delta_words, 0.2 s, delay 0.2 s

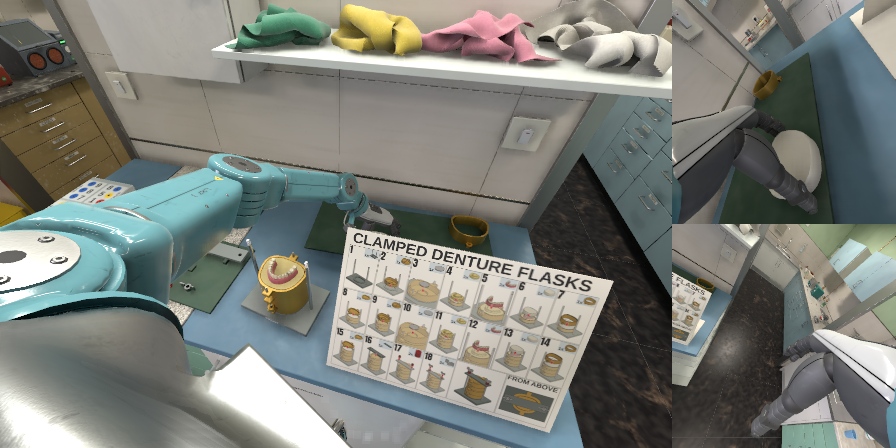R 505 93 -208, 0 100 0, 64 0 77, 96, tips 15 -12 123, 21 106 124, 4 106 125. L 112 605 556, 0 100 0, -96 0 -28, 96, tips 15 12 123, 24 -106 124, 7 -106 125. Base. Head 40 44. Camera 640, 0 70 72, 100 0 0

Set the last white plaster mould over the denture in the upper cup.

R right 0t500500500 L right 0 close 11t500491501i500513501m500508500 B500500500
